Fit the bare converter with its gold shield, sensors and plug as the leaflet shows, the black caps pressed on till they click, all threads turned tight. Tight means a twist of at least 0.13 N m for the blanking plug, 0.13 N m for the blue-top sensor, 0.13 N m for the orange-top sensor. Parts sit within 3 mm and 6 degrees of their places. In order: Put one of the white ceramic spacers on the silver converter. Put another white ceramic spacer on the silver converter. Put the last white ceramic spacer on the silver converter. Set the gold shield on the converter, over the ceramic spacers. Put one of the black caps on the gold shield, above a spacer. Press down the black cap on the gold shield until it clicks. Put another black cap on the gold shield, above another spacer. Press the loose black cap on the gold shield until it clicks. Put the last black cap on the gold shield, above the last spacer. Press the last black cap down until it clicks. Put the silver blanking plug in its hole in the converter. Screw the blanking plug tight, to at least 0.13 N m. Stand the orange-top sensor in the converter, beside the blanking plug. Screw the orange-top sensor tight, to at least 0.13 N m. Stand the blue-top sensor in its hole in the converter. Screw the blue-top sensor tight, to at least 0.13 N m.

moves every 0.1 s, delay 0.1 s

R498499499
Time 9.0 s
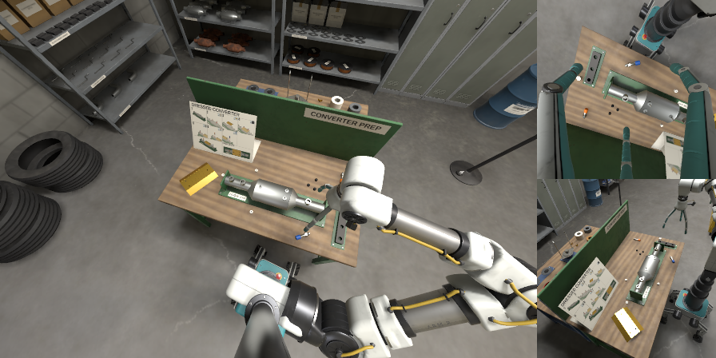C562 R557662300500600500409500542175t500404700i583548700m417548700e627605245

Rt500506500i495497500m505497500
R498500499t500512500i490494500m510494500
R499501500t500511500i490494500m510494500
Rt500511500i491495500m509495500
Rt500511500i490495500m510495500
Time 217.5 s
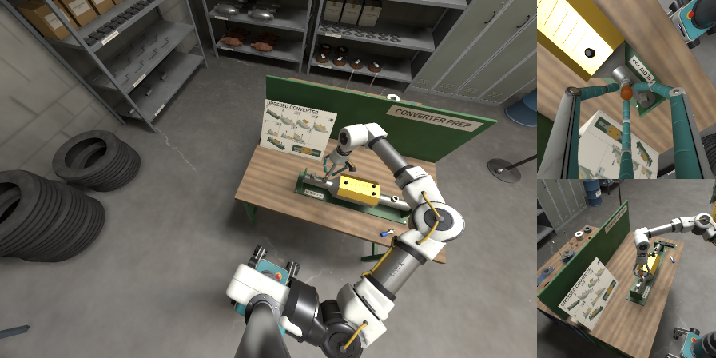C562 R582704364500600500400500496032t500478700i520511699m480511700e614622281

R498498499500433500500
R498499499500433500500
R499499500500433500500
R499499499500433500500
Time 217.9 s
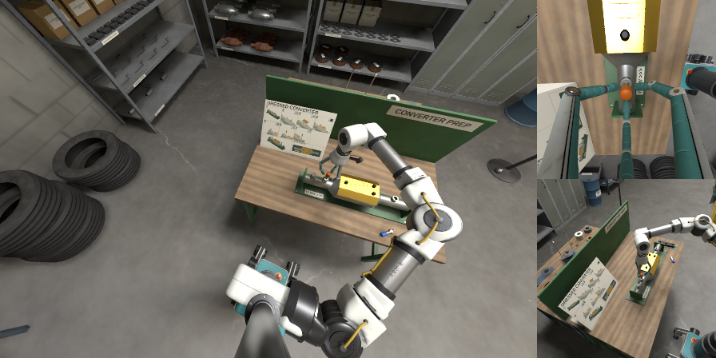C562 R582704364500600500430500428033t500477700i520511699m480512700e615624281

R499499499500433500500e503509501
R498499499500433500500
R499499500500433500500
R498499500500433500500t500503500i498499501m503498500
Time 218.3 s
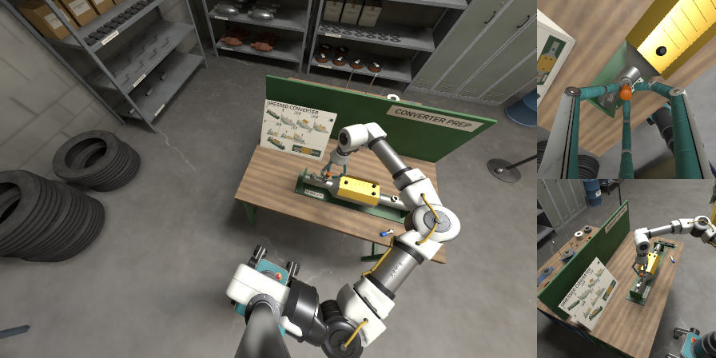C562 R583704364500600500499500400033t500477700i520511699m480512700e616627281

R498499500500432500500t500506499i496498500m505497499
R499499499500436500500t500505500i495498500m505497500
R499498499500454500500t500505500i495497500m505497500e501503500
R499499499500474500500t500504500i496497500m504497500
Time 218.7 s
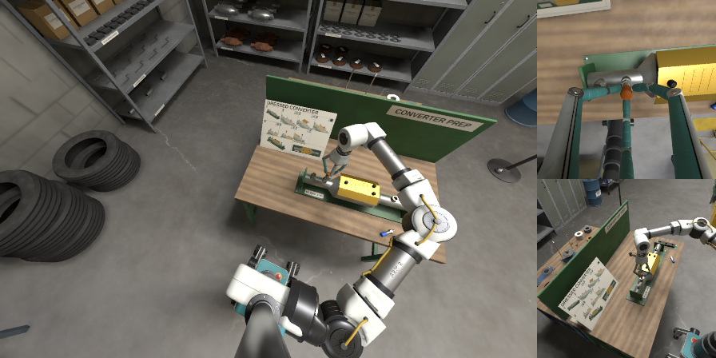C562 R583704364500600500566500425022t500483700i516509700m485509700e617630282

Rt500499500i496497500m501499500
Rt500502499i498499499m503499499
Rt500507498i494496497m509496497
R498499499t500510497i490494496m512494496
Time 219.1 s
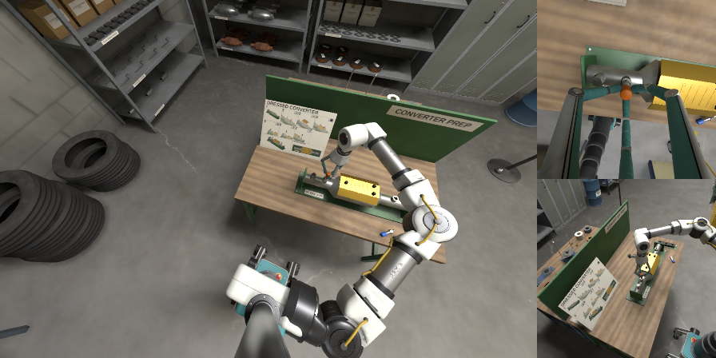C562 R583703364500600500577500436020t500483700i513508700m485507700e617629281

R498498499500512500500
R498498499500533500500
R499498499500552499500
R499498499500563499500
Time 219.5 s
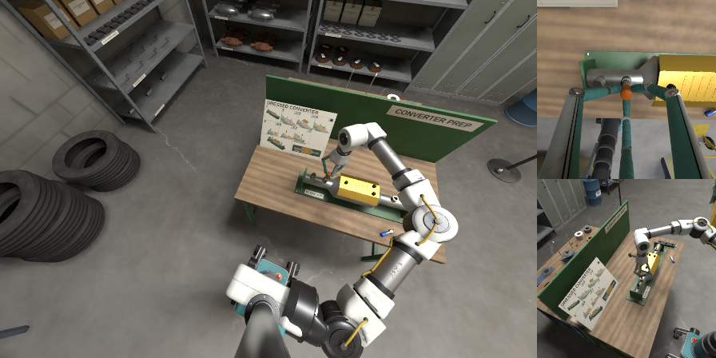C562 R582704364500600500562500422018t500484699i514507699m487508700e617629281

R499498499500568499500
R499498499501570500500e498492499
R499498499501570500500
R499498499500570500500t500510497i488494496m511492495
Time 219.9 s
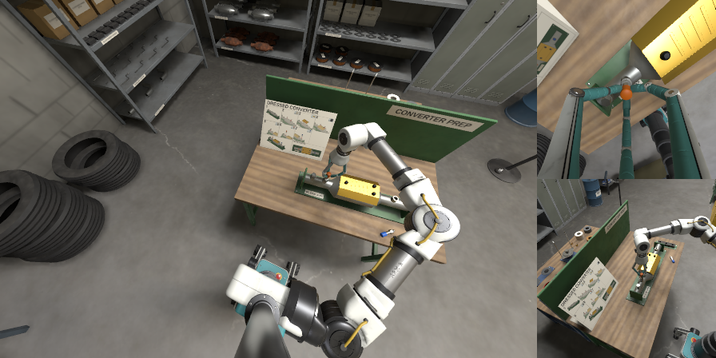C562 R582704364500600500492500400018t500484699i513507699m487508700e616627281

R499498499500570500500t500509497i489495496m510493496
R499498500500570500500t500510497i488495496m511492495
R499498499500570499500t500508498i489495497m510492496
R499498499500570499500e495490500
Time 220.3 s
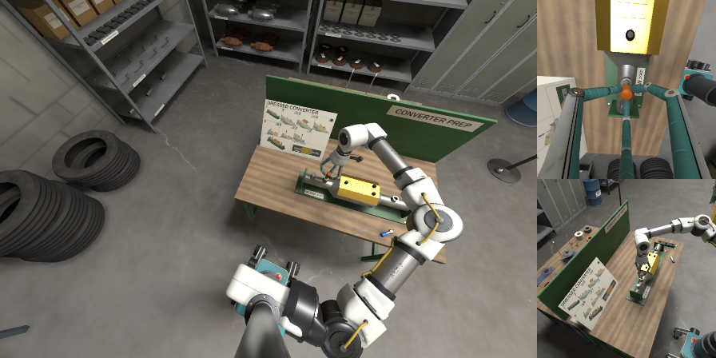C562 R582704364500600500423500436018t500484699i513508699m486508700e615624280

R499498499500570499500i490494496
R499498499500570500500i489494496m511492496
R499498499500570500500
R499498499500570500500t500510497i488493495m513491495
